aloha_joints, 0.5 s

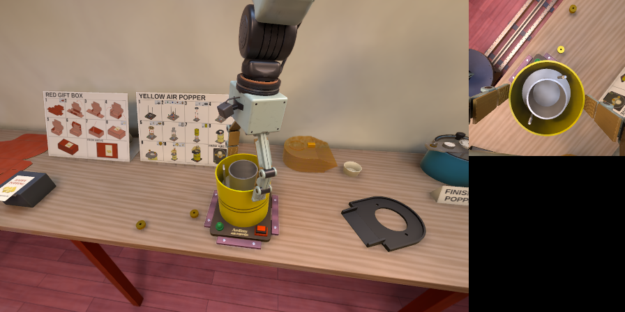R joints -30 34 111 13 36 -101, 619 398 144, -7 12 -99, 87 50 0, 165. Torso joints 52. Base. Camera 202 349 545, 77 13 -62, 14 -99 -3
[-0.528, 0.586, 1.930, 0.233, 0.637, -1.756, 0.94, 0.052, 0.000, 0.000, 0.000]

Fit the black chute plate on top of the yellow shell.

[-0.504, 0.510, 1.923, 0.196, 0.715, -1.734, 1.00, 0.052, 0.000, 0.000, 0.000]
